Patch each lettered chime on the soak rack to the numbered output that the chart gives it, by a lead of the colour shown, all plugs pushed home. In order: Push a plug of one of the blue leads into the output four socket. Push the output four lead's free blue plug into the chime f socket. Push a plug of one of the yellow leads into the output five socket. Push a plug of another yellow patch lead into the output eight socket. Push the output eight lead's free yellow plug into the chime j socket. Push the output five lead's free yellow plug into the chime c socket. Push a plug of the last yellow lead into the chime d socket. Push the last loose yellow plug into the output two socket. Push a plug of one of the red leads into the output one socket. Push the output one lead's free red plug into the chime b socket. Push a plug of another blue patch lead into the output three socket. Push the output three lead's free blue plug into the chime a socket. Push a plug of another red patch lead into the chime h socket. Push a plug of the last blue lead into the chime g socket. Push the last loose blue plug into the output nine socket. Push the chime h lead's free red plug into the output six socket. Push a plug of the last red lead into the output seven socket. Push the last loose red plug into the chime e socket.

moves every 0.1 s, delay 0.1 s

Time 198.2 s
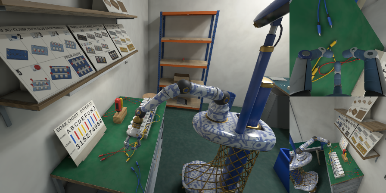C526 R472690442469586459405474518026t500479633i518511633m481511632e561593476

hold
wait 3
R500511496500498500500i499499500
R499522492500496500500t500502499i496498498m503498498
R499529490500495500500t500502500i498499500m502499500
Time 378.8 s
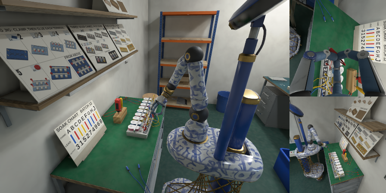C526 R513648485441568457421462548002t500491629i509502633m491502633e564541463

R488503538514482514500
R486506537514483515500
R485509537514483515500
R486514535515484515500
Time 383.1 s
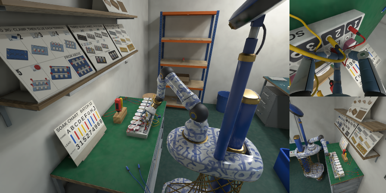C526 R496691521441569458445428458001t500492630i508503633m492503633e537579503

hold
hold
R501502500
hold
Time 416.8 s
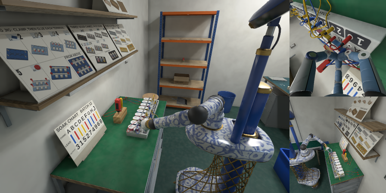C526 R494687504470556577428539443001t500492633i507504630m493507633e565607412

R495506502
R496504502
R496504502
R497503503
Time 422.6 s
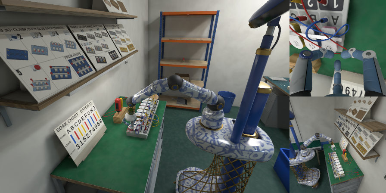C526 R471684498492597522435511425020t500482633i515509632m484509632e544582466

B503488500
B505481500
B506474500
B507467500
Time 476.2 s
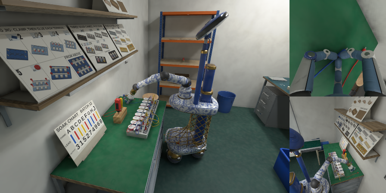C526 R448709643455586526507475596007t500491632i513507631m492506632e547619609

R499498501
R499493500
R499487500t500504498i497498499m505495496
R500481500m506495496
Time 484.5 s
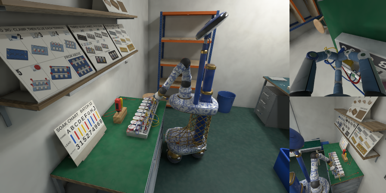C526 R532691630483569570422533448000t500493634i506504630m493507634e593585600

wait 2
R500502502
R500503502
R500504502
R500506501
R500506501
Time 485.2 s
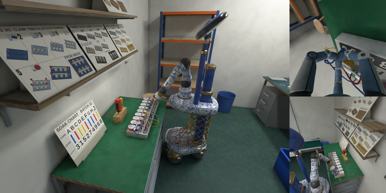C526 R532691631483569570422533448000t500492634i506504630m493507634e593585600

R500507500
hold
hold
R500502500
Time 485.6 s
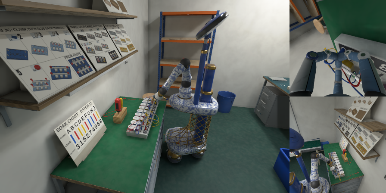C526 R532692631483569570422533448001t500492634i506504630m493507634e592586600

R500500500
R500499500
R500498500
Rt500508495i496497497m510491492
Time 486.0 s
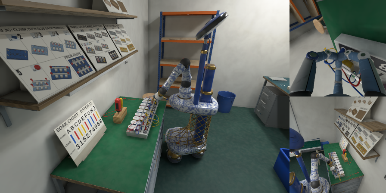C526 R532692631483569570422533448000t500493634i506504630m493507634e593585600

Rt500506496i499499499m507493494
Ri498498498m508492493
Rm507493494
Rt500507495i497498498m508492493
Ri496498497m509491492
Rt500508495i496497497
Rt500503496i499499498m505494494
Rt500495498i505502500m497498496
Rt500490500i508505502m492501498
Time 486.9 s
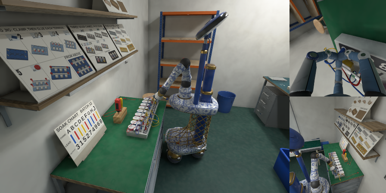C526 R532692631483569570422533448001t500492634i507504631m493507634e593585600

Rt500489501i508505503m491502499
Rt500493500
hold
Rt500500499
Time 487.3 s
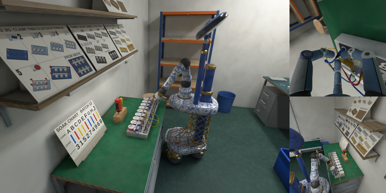C526 R532692631483569570422533448019t500482633i515509633m485509633e593585600

R500499499i501500500
R501492494
R501482488
R494469488499502502500
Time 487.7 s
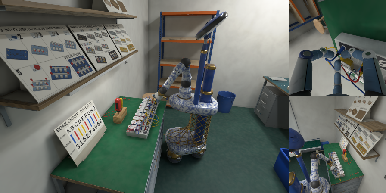C526 R532688628483569570422533447020t500482633i516509633m484509633e594584602

R486461492497505506500
R477462501494510511500
R472469509491513516500
R468476514490516519500
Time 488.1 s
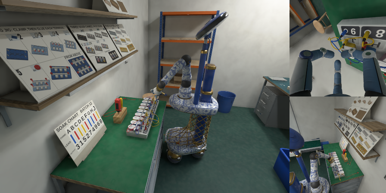C526 R524674628481573566412517456020t500482633i516509633m484509633e596578610

R468482515489517520500e498497507
R467486516488518520500
R467489516488517519500
R467492517488518519500
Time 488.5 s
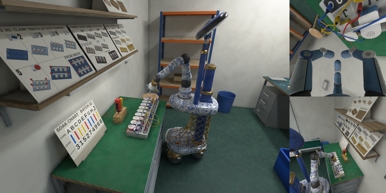C526 R510668634476577559403486479020t500482633i516509633m484509633e593577613

R466494517487518519500
R465495516486518518500
R465496517486519517500
R465499517486519517500
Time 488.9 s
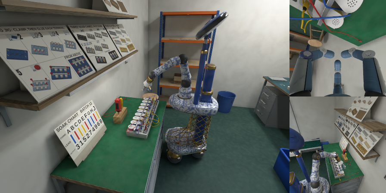C526 R496666641471581551409461511020t500482633i516509633m484509633e587579614

R466500517485519517500
R466501517485519516500
R465502517484519516500
R465504517484519515500
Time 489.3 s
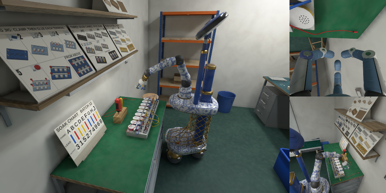C526 R481666648466584542427448544020t500482633i516509633m484509633e578582615

R466505517484519514500
R467508517484520514500
R467511516483520513500
R468513516482520513500
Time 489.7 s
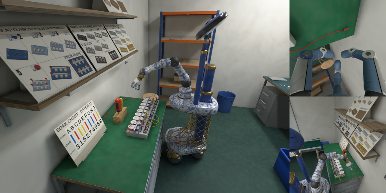C526 R467669654460585534455450574020t500482633i516509633m484509633e567587619

R468516516482520512500
R470520515483519511500
R471525514483518510500
R475530512486515508500
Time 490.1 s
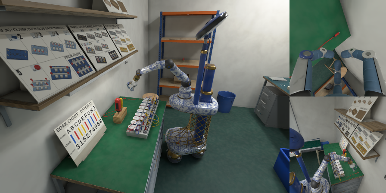C526 R454677660456586525485466593020t500482633i516509633m484509633e556594625

R478533510490510506500
R486530506495505504500
R493523503
R498514501499500501500
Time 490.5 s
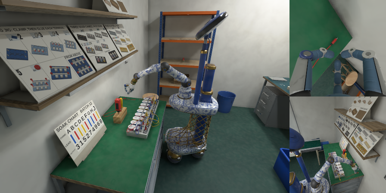C526 R448689664453586522496474596020t500482633i516509633m484509633e549602628

R499507500
R500503500
hold
hold
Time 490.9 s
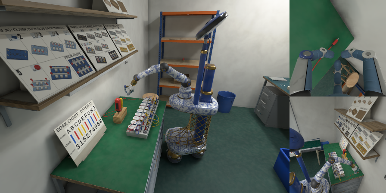C526 R447690664453586521496474597020t500482633i516509633m484509633e548603629

hold
R494511501500499500500
R488522501500498500500
R485528501500498500500
R486527501500497500500
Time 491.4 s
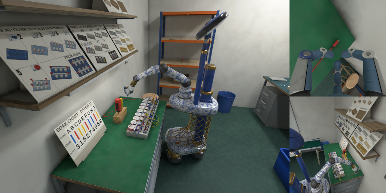C526 R444696664453586520494474596020t500482633i516509633m484509633e544608631

R491523501
R495519501
R498514500
R500512500
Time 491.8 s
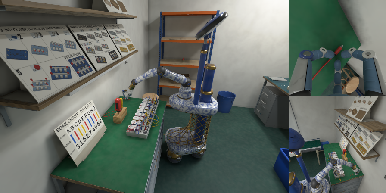C526 R441705664452586519492474596020t500482633i516509633m484509633e540614632

R500511500
R500509500
hold
hold
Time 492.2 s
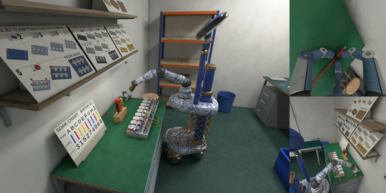C526 R441708664452586519492474596020t500483632i516509633m485510632e539615633

Rm500499501
hold
Rm499498501
Rt500499502
Rt500502501i497499500m501498501
Rt500504501i495497500m503497501
R500507501
Rt500504500i495497499m503496500
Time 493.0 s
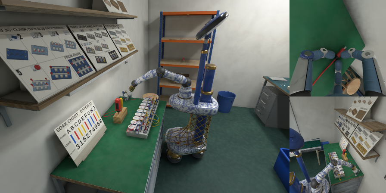C526 R441708664452586519492475596015t500485632i513508633m487509633e539615633

Rt500504500i499500500m504496500
Rt500504500
Rt500504500m504497500
Rt500504500m500499500
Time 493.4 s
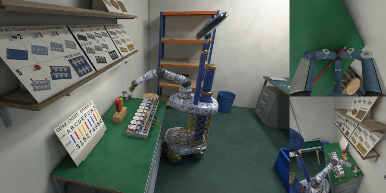C526 R441708664452586519492474596009t500489632i514507633m490507633e539616633

Rt500502500i499500500
Rt500502498i496498498m503497497
Rt500503498i494496497m505495497
R500503501
R500499500i495497498
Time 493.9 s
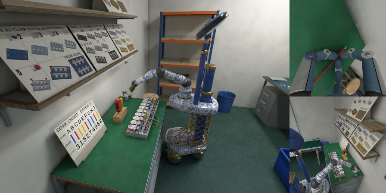C526 R441709664452586519492474596007t500491632i513507631m491507632e539615632

R499494500m504496497
R499488500
R500481500t500504497i497498499m505496496
R500477500t500505497i497498499m506495495
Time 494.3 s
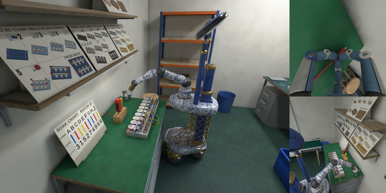C526 R440705664452586519492474596004t500491633i509505630m492506633e541613632

R500475500
R500477501i497499499m507495495
R500486500
R500495500
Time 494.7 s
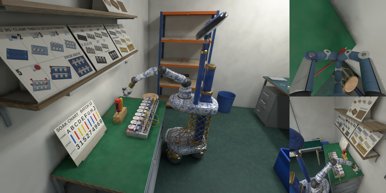C526 R441696664452586519492474596002t500491633i507504629m492506633e543609632

hold
hold
hold
R501490498500499500500
R503478497
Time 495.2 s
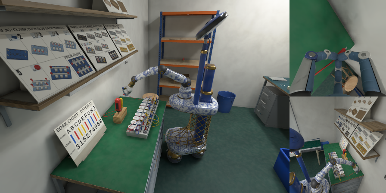C526 R441695664452586519492474596002t500491633i507504629m492506633e543609632

R507464493503497499500
R510457490507494498500
R513455486511490496500t500506496i498499499m507494494
R516458484514487495500i497498498m508493494
